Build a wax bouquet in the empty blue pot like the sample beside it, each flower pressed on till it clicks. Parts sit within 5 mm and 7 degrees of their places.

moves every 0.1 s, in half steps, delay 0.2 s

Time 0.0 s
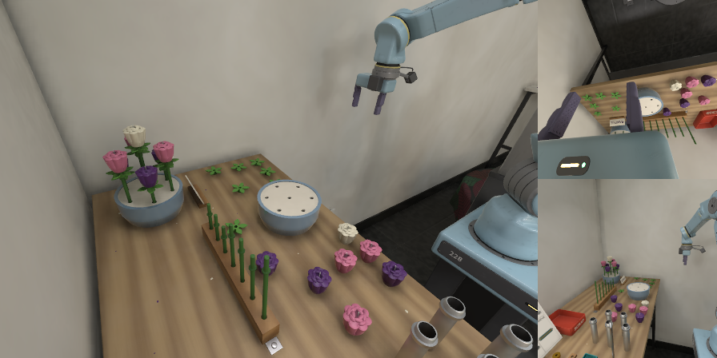C533 R579555434500600501552500415072e636477382

hold
B500496500
B500485500
B500470500
B500457500
B500449500
B500443500
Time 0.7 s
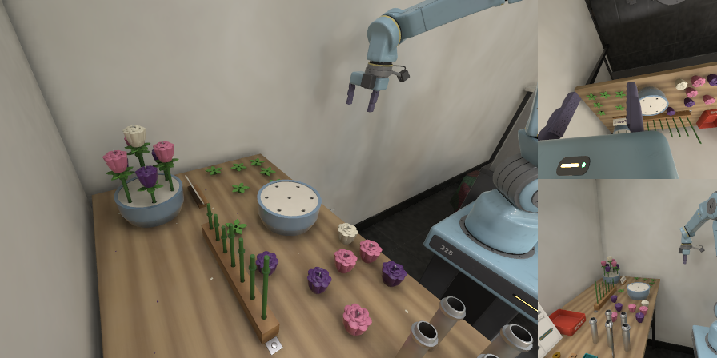C533 R574555441500600501552500415072e633477387

B500443500
B500446500
B500456500
B500467501
B500481500
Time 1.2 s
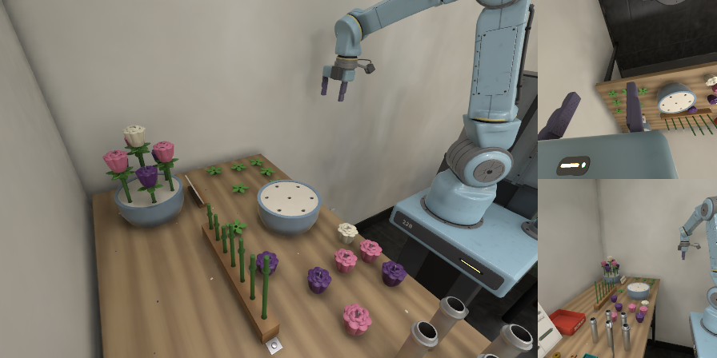C533 R559555466500600500552500415072e618477413

hold
hold
hold
hold
hold
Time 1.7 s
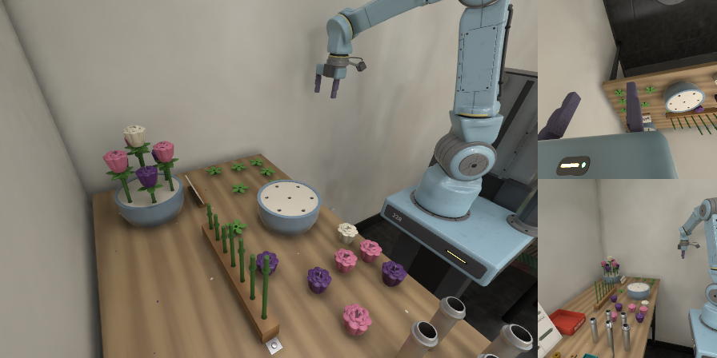C533 R555555472500600501552500415072e613477420

R492500485
R483502471
R470504452500504500500
R460504438501512498500
R453504423503524495500
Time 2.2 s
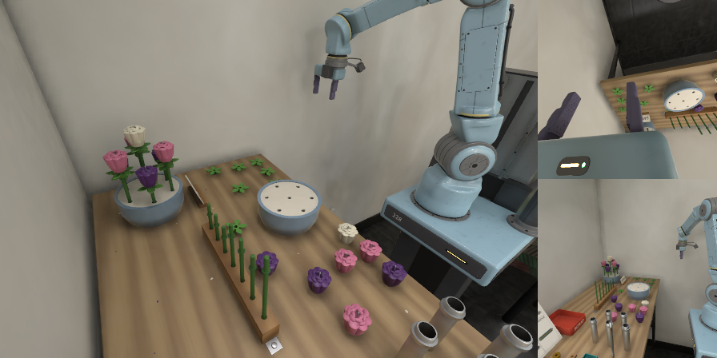C533 R553556468500600501552500415072e613477420

R447504414502534493500
R447502414502538491500
R448502414502542489460
R448502410502546489460
R448502412502548489460
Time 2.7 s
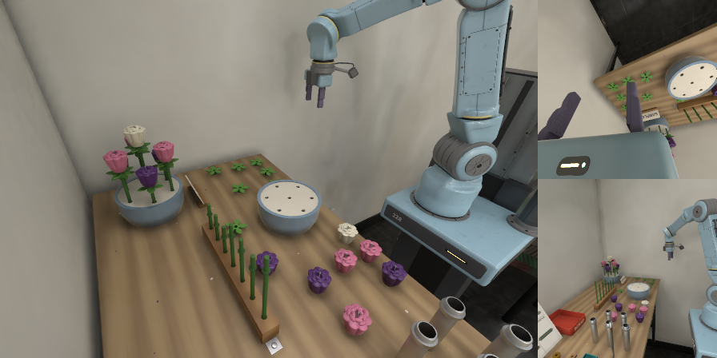C533 R539556446506600502527500404072e607478414

R446500412500550490460
R446500412498550490470
R448500410497550488500
R447500408497552488500
R445500408495554489500
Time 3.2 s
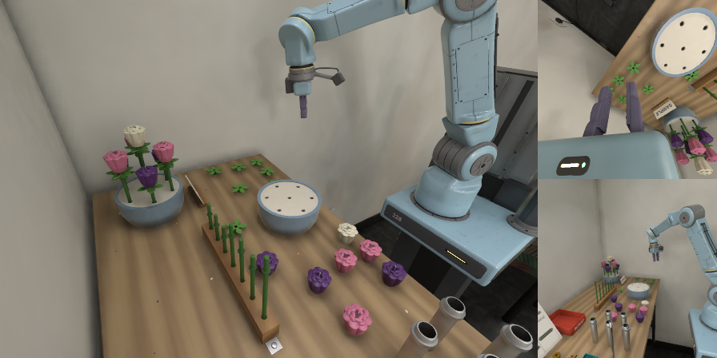C533 R524556422516599497481500402021e594483405

R446500410493556489500
R446502410494554491500
R445502408492554492500
R445502406490554492500
R446504410490552492500
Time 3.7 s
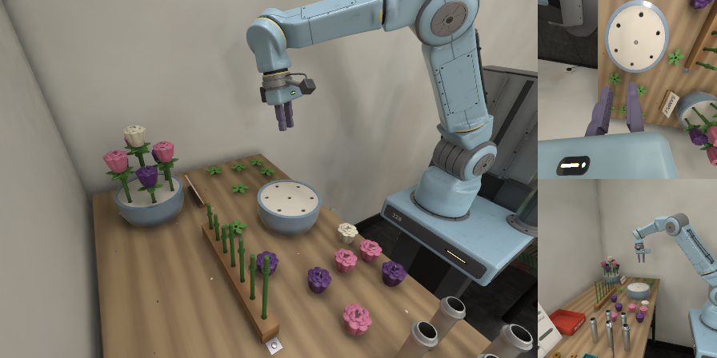C533 R509557397521596483436500424021e580493396

R445508408490550494500
R443510409491550496500e465546457
R441514409489550496500
R444518411489546498500
R443526415489544498500
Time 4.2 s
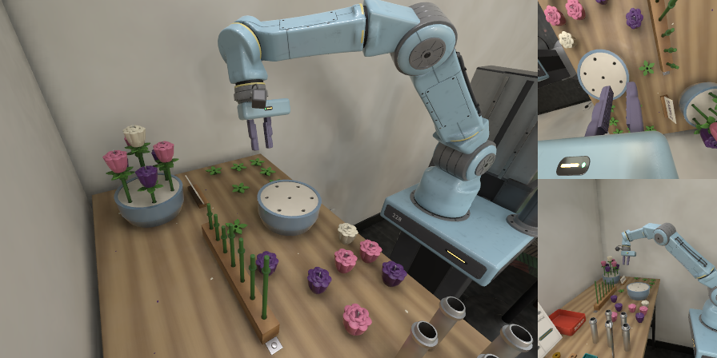C533 R494559373514593466407501463021e570504386

R446534418490542500500
R449550426492538500500
R458560438494530501500
R470566460497518503500
R483562481
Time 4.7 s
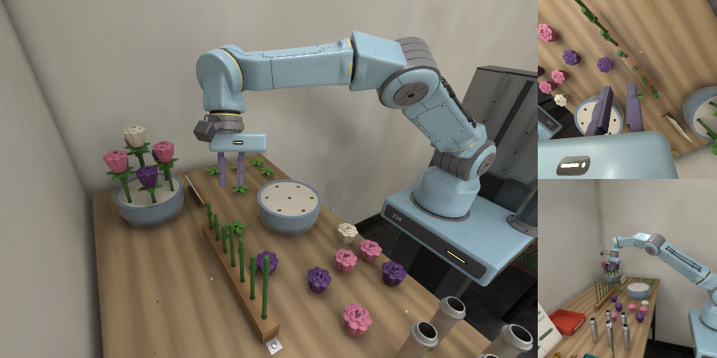C533 R481567352502590456400501497021e562518375

R493546496499502502500
R498530499
R500512502
hold
hold
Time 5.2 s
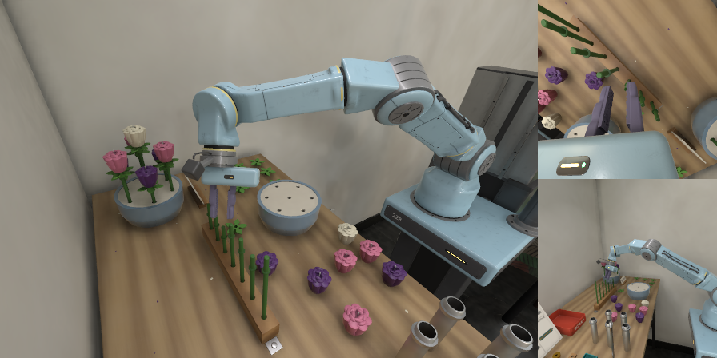C533 R477581346497589455400500506021e560524371

hold
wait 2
R498512507
R495526514502500500500
R496544511
R499552504
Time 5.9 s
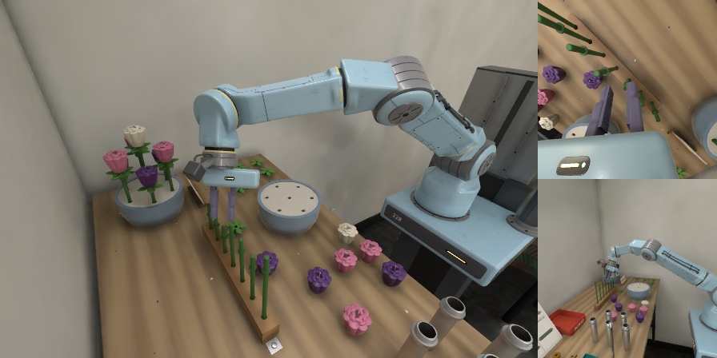C533 R477583347497589455400500506021e560525371

R500546500
R500528500
R504514501
R506508499500500500485
R504502499
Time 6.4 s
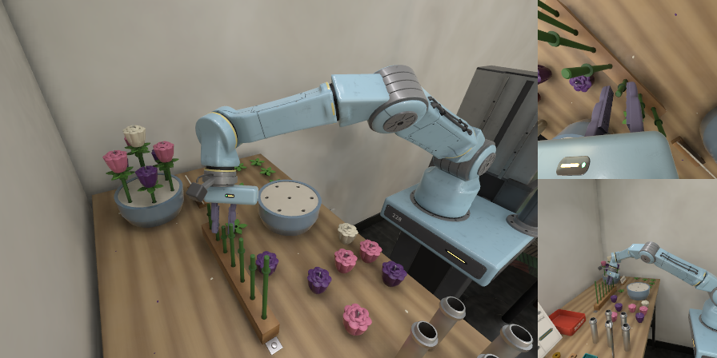C533 R476593348497589455400500506021e558528370

R504500499
hold
hold
R498500500
R498500500500500500497
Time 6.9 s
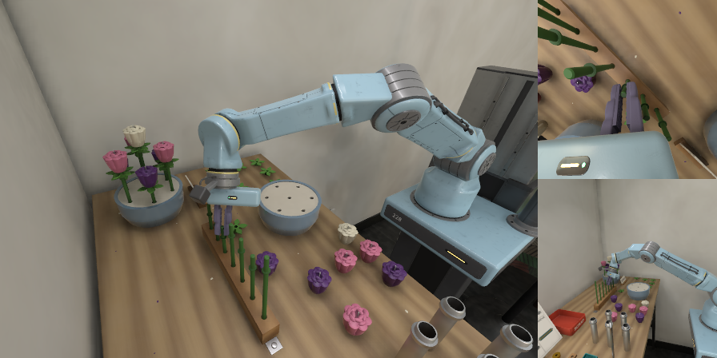C533 R478594348498589455400500505007e559528369

hold
hold
R498486500
R498468500
R503440503e515476501
R514424509
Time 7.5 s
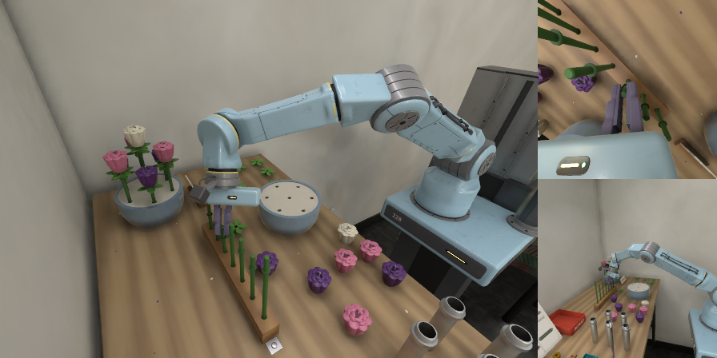C533 R478593348499590455400501505007e558528370

R541424523500502502500
R563432540500504502500
R580446549500504500500
R587460553500504500500
R592472556500504500500
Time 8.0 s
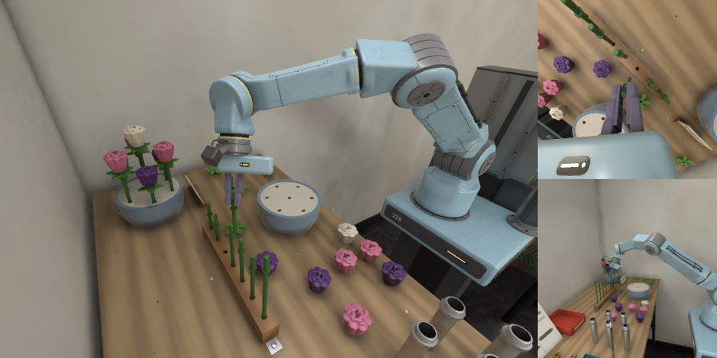C533 R483577352497590456400500506007e568513371

R594480556500506498500
R594490558
R592502556500504500500
R575520546e550466519
R557532534501502498500
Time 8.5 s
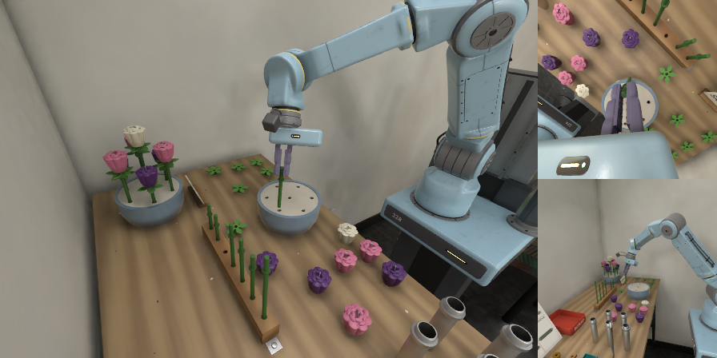C533 R510568367495589455401500511007e589493378

R529534518
R510526508
R500516502
hold
hold
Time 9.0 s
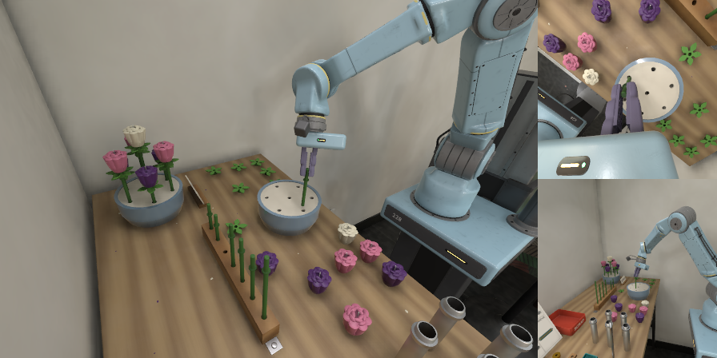C533 R523574375494589456401500513007e595488380

hold
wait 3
R504504499502500501500
R505508497504500501500
R503510497
R502512500
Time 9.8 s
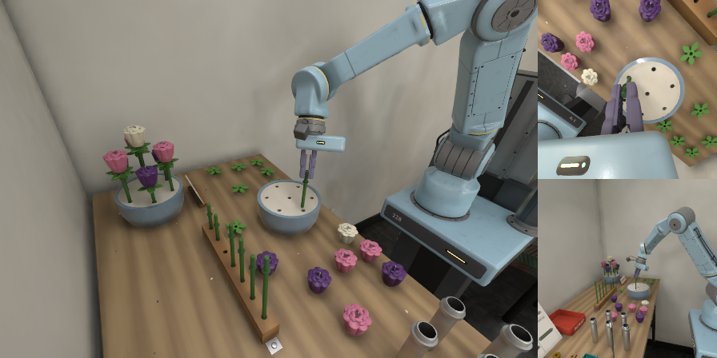C533 R523575375494590456401500512007e595488380

R500510500
R500510500
R500510500
R500510500
R500510500
